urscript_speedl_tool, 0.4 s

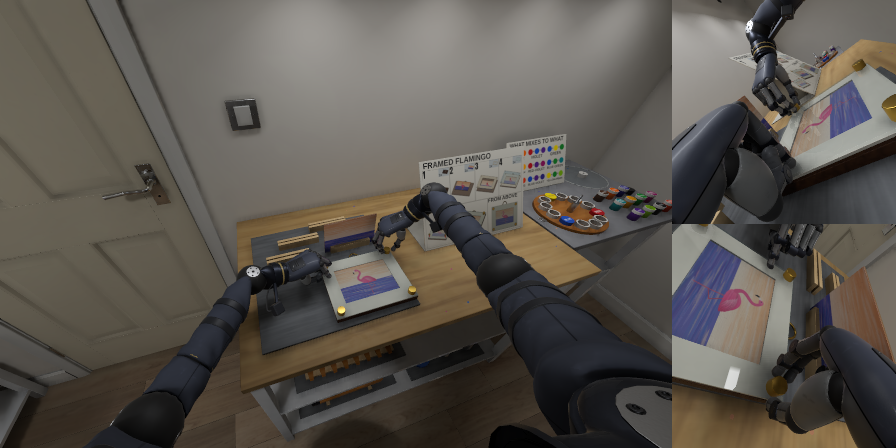R 168 601 561, -1 100 0, -100 0 -5, 22, tips 15 28 124, 24 65 126, 7 66 125, -10 40 66, -22 39 60. L -25 609 458, 53 80 29, -70 60 -37, 0, tips 21 -44 80, 17 -48 124, 6 -43 75, -10 -40 66, -22 -39 60. Base. Camera 647, 0 66 75, 100 0 0

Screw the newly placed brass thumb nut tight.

speedl(in_tool([0.002, 0.002, 0.001, 0.00, 0.01, 0.02]), a=5) # right
rq_move(213) # right
set_thumb([0.002, 0.014, -0.002]) # right
set_index([-0.001, 0.001, -0.001]) # right
set_middle([-0.002, -0.010, -0.002]) # right
set_ring([0.000, 0.000, 0.000]) # right
set_little([0.000, 0.000, 0.000]) # right
speedl(in_tool([0.000, 0.000, 0.000, 0.00, 0.00, 0.00]), a=5) # left
rq_move(255) # left
set_thumb([0.000, 0.000, 0.000]) # left
set_index([0.000, 0.000, 0.000]) # left
set_middle([0.000, 0.000, 0.000]) # left
set_ring([0.000, 0.000, 0.000]) # left
set_little([0.000, 0.000, 0.000]) # left
set_base([0.000, 0.000, 0.000])
